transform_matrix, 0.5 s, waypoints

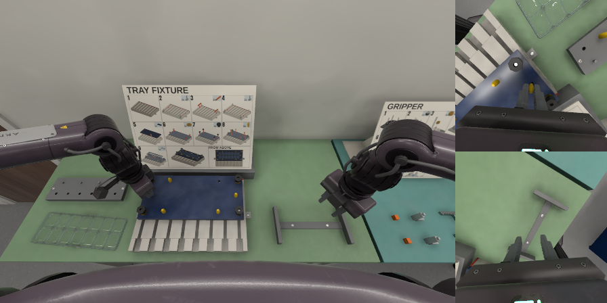R 320 -301 136, 0 0 -100, -86 -52 0, 38. L 385 268 86, -1 0 -100, 71 71 0, 10. Base. Head 0 54. Camera 128 -1 676, 59 0 -81, 0 -100 0
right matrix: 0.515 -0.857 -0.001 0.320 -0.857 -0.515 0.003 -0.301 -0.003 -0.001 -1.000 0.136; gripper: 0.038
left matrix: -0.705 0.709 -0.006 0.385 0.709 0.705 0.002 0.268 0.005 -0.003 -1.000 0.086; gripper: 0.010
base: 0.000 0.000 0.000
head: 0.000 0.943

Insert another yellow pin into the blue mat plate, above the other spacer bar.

right matrix: 0.515 -0.857 -0.001 0.320 -0.857 -0.515 0.002 -0.300 -0.002 0.000 -1.000 0.136
left matrix: -0.705 0.709 -0.006 0.386 0.709 0.705 0.001 0.270 0.005 -0.004 -1.000 0.084; gripper: 0.000
